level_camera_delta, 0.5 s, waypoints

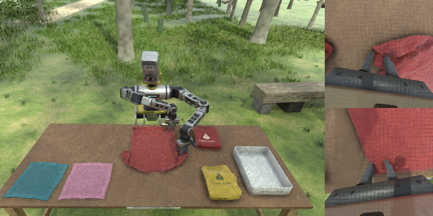R 98 1048 1290, 0 100 0, -100 0 -1, 33. L 174 1047 1034, -1 100 0, -86 -1 -51, 32. Base. Camera 1803, 1 54 84, 100 -2 0

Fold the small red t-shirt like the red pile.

R496503500500500500484 L498504499501500499485 B500500500
